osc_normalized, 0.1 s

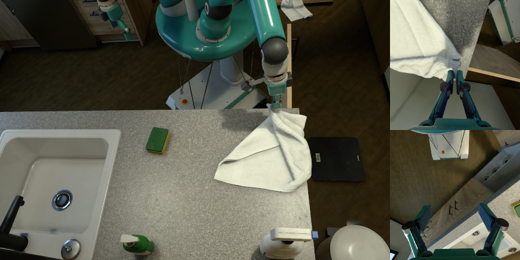R 435 59 1078, 0 0 -100, 0 100 0, 96. L 223 656 980, -4 11 -99, -62 -78 -6, 5. Camera 701 983 1821, -22 -46 -86, -75 64 -15

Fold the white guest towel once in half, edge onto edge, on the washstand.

[0.000, 0.000, 0.000, 0.000, 0.000, 0.000, -1.00, 0.041, -0.070, -0.103, -0.036, 0.002, 0.038, 0.86]
